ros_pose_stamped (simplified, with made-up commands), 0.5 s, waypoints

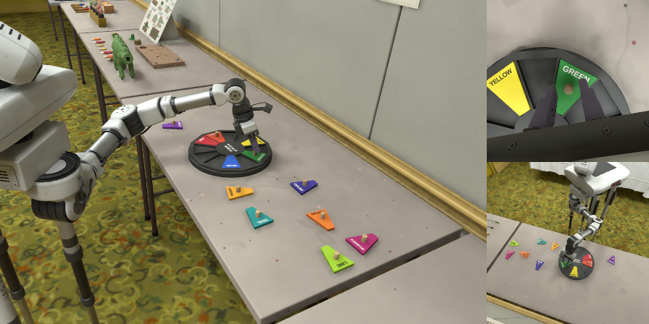R 702 443 63, 33 11 -94, 33 -94 0, 31. Base. Camera 766 -713 715, -8 85 -53, 99 11 4
pose: {position: {x: 0.7025, y: 0.4432, z: 0.0631}, orientation: {x: -0.971, y: -0.164, z: -0.173, w: 0.027}}
gripper: {position: 0.0311}
base: {forward: 0.0000, left: 0.0000, turn_left: 0.000}

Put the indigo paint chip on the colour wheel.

pose: {position: {x: 0.8487, y: 0.3326, z: 0.0719}, orientation: {x: -0.968, y: -0.172, z: -0.177, w: 0.036}}
